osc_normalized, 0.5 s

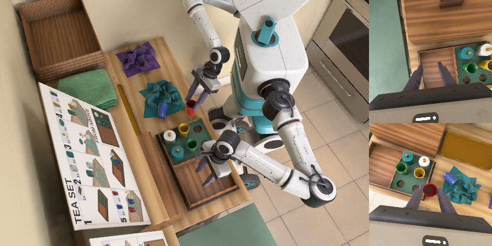R 329 76 160, 38 21 -90, 49 -87 0, 47. L 315 412 159, 24 9 -97, 34 -94 0, 50. Base. Camera 435 778 1230, -5 -49 -87, -100 6 3

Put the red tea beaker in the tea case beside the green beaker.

[-0.132, 0.321, -0.034, -0.024, 0.002, 0.276, 0.42, 0.000, 0.000, 0.000, 0.000, 0.000, 0.000, 0.21, 0.000, 0.000, 0.000]
